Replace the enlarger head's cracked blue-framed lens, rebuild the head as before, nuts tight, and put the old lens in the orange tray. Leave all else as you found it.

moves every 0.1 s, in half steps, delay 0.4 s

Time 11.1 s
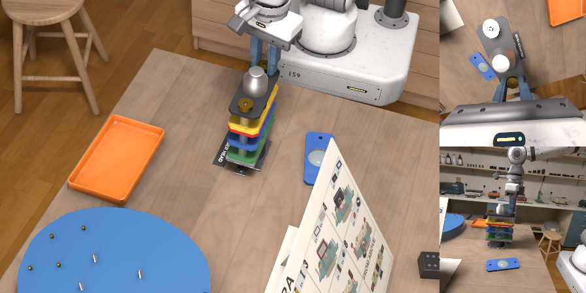C550 R523705474500600501413499549023e559629545

R496500495500384500500
R496500495500384500500
R496500495498384501500
R496500495498384501500
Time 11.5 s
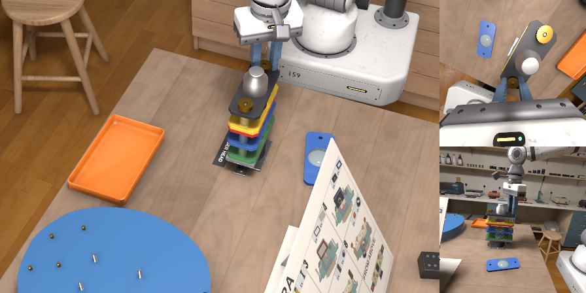C550 R523705474500600501406500466023e559629545

R495500495500384500500
R495500495500384500500
R495500495498384501500
R496500493498384501500
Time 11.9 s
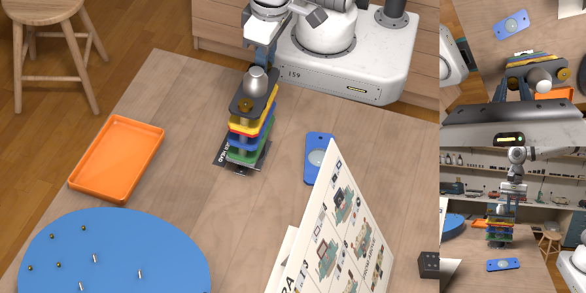C550 R523705474500600501464501407023e560629545

R496500493500390500510
R496500493500430500500
R496500493498474501500
hold
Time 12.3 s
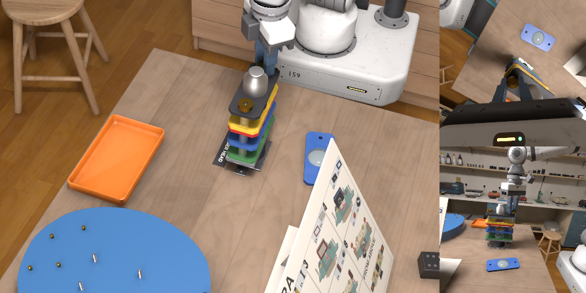C550 R523705474500600501547501411023e560629545

hold
hold
hold
R497500497499546498500
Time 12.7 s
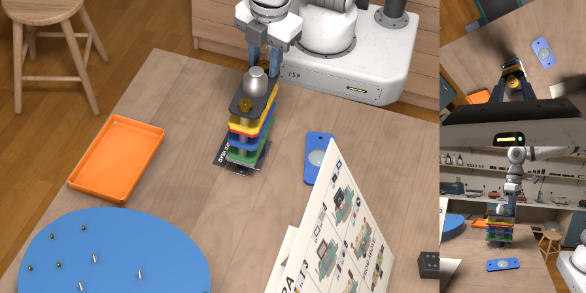C550 R523705474499600500578501438033e560629545

R497500497499594498500
R497500497502612499500
R499500496502614499500
R499500496500614500500
R497500497500614500500
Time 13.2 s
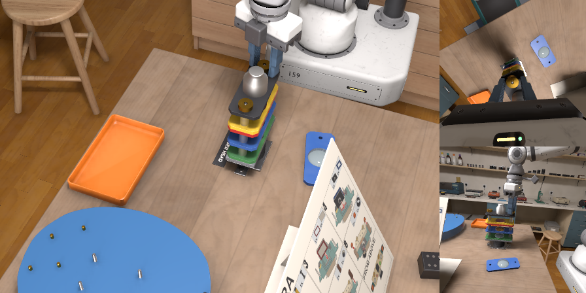C550 R523705474500600500570500428033e560629545

R497498497502612499500
R497500497501612498500
R499500496500614500500
R497500497500614500500
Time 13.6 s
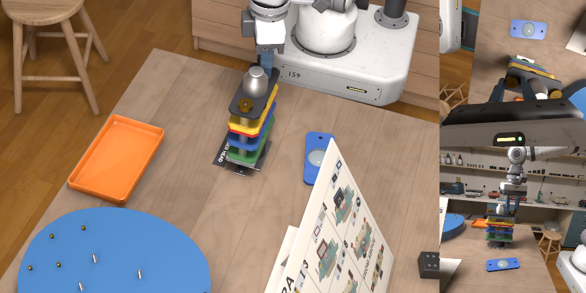C550 R523705474500600500493500400033e560629545

R499500496500614500500
R497500497502614499500
R499500496501612498500
R497500497499612498500
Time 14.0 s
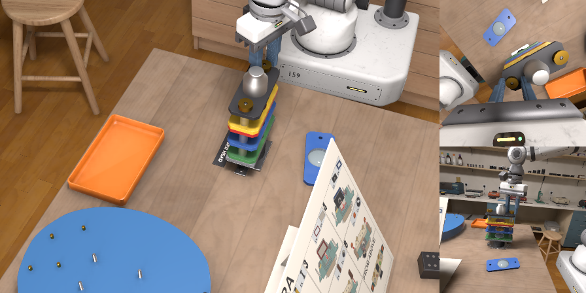C550 R523705474500600500421500439033e560629545

R497500497500614500500
R499498496500614500500
R499500496500614500500
R497500497500614500500
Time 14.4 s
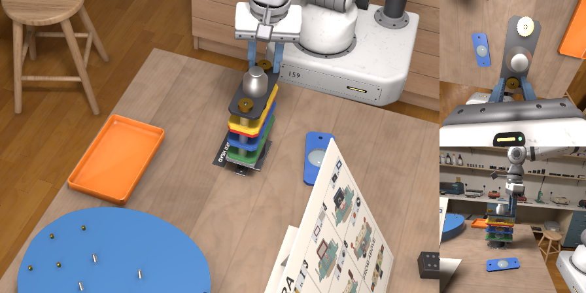C550 R523705474500600501402500519033e559629545

R497500497499612498500
R497500497499612498500
R497500497502614499500
R499498496502614499500
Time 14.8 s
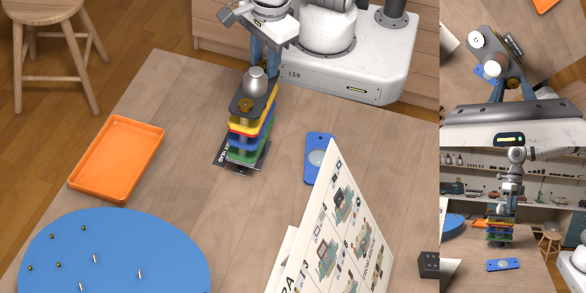C550 R523705474500600500449500586033e560629545

R499500496500614500500
R499500498500614500500
R497500497500614500500
R496500495500606500467
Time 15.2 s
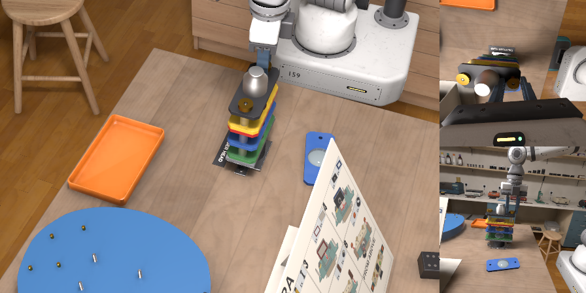C550 R522705474500600500531500595033e559629545

R497500497500566500500
hold
hold
R496500495500500500500
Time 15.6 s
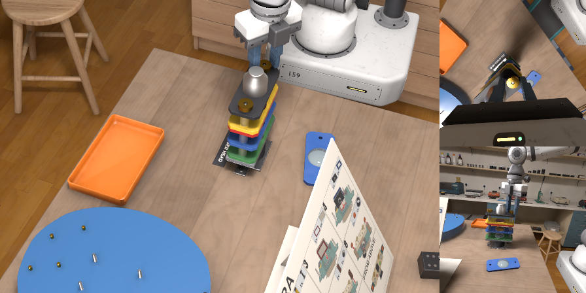C550 R523705474500600500592500540033e560629545

hold
hold
hold
R496500495500452500500
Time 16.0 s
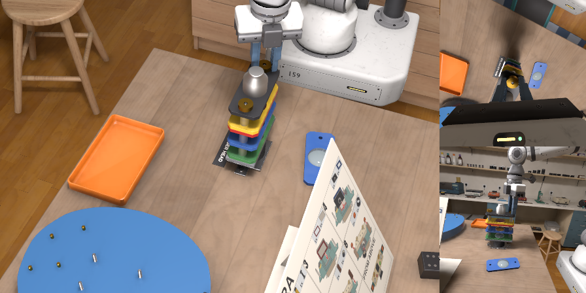C550 R523705474500600500599500511023e560629545

R496500495500406500500
R496500495500386500500
R496500495500384500500
R495500495500384500500
R495500495500386500500
R495500495500386500500
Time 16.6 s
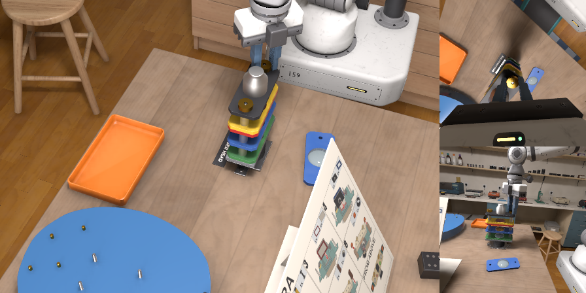C550 R523705474500600500590500543023e560629545

R495500495500384500500
R495500495500384500500
R494500493498384501500
R494500493498384501500
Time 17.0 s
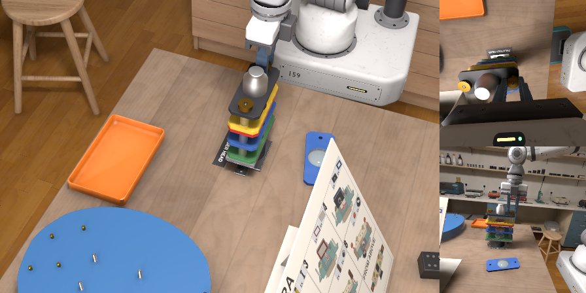C550 R523705474500600501528500596023e560629545

R494500493498384501500
R496500493498384501500
R496500493498384501500
R496500493498384501500
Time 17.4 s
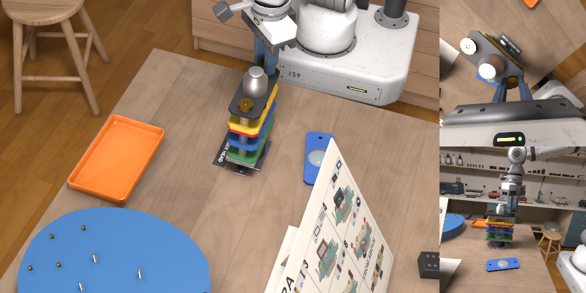C550 R523705474500600501447499585023e560629545

R496500493498384501500
R496500493498384501500
R496500493498384501500
R498500492500386500500
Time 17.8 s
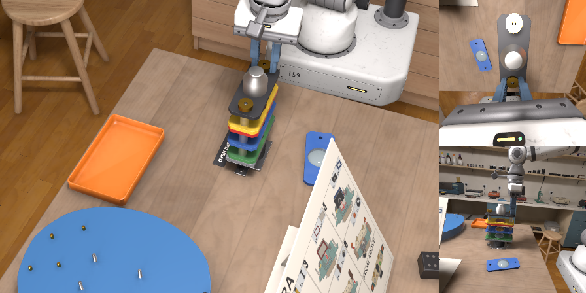C550 R523705474500600501401500516023e560629545

R498500492500386500500
R498500492498384501500
R498500494498384501500
R498500494500384500500
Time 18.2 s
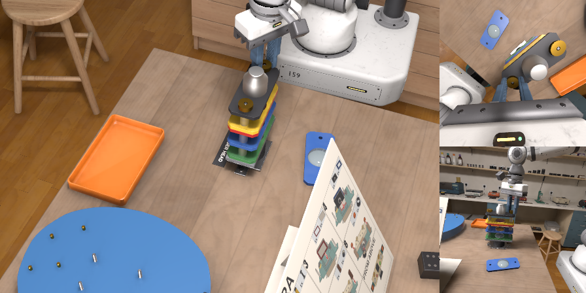C550 R523705474500600501423500436023e560629545

R498500494500384500500
R498500494500386500500
R498500494500394500510
R498500494499432498500
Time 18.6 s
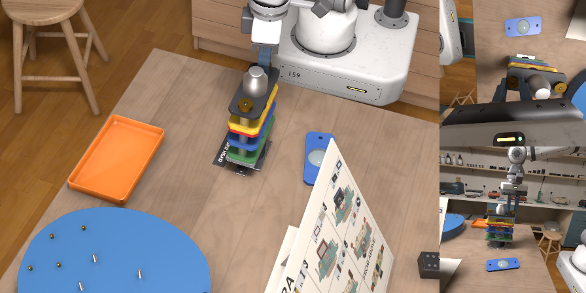C550 R523705474500600501496501400023e560629545

hold
R497500497500496500500
hold
hold
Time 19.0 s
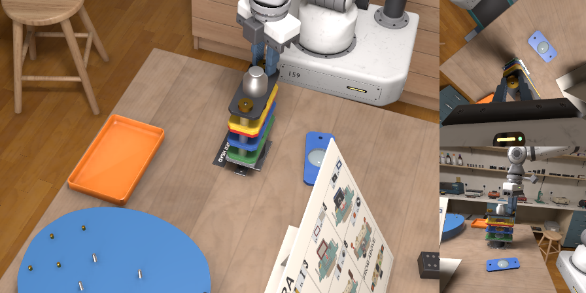C550 R523705474499600501571501430025e560629545

R497498497500548500500
R497498497500596500500
R497500497500612500500
R499500496500612500500
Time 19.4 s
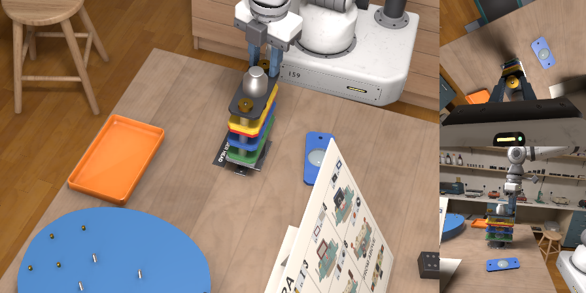C550 R523705474500600500579500438033e559629545

R499500496500614500500
R497500497500614500500
R497500497501614498500
R497500497501614498500
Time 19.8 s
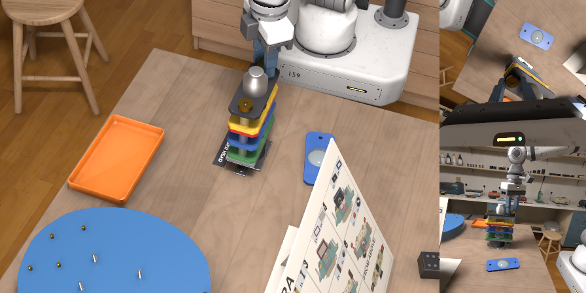C550 R522705474500600500525500403033e559629545

R499500496500614500500
R499500496500612500500
R498500499500612500500
R497500497502614499500
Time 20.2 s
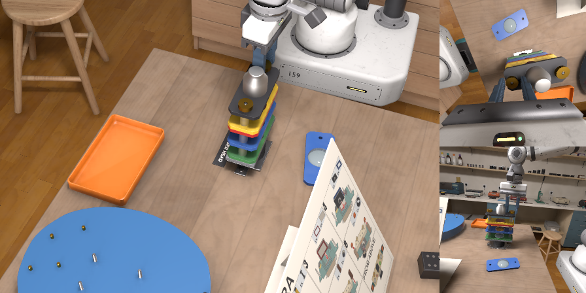C550 R523704474500600500443500418033e559629545

R499500496501614498500
R499500496499614498500
R497500497500614500500
R497498497500612500500
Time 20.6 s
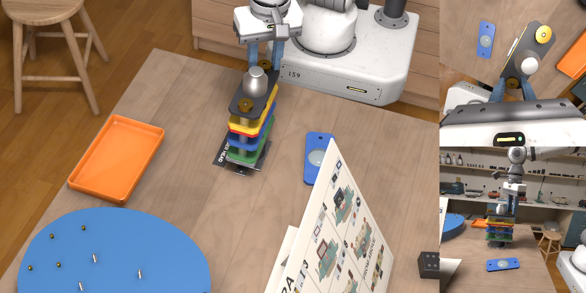C550 R523705474499600500401499487033e560629545

R497500497502612499500
R497500497502614499500
R499500496500614500500
R499500496500614500500
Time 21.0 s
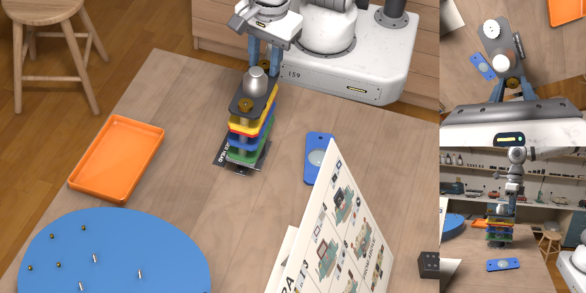C550 R523705474500600500425500566033e560629545

R497500497500614500500
R497500497499612498500
R499500496499612498500
R499498496500614500500
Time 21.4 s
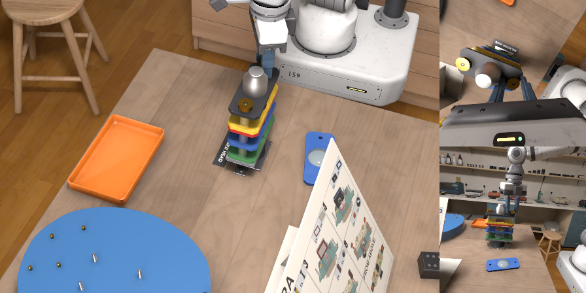C550 R523705474500600501489499599033e560629545

R497500497500614500500
R497500497500606500467
R497500497500566500500
R499498496500524500500
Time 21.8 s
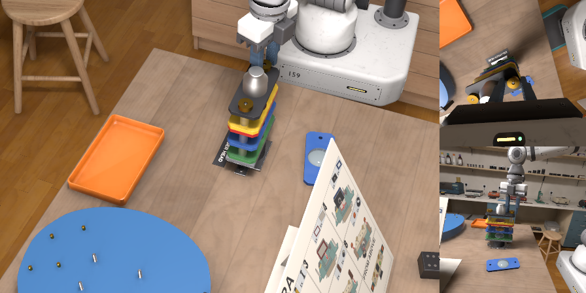C550 R523705474500600500574500567033e559629545

hold
hold
hold
hold
